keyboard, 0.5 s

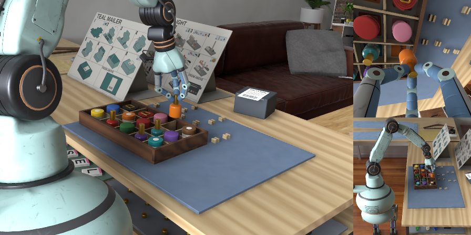R 23 384 1175, 26 96 13, 88 -29 39, 10, tips 0 -14 145, 12 6 145, -11 6 145. Base. Camera 518, 2 36 93, 100 -6 0

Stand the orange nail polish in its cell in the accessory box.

> f12 s13 e2 x10 thumb 0 -5 4 index 7 3 6 middle -7 4 5
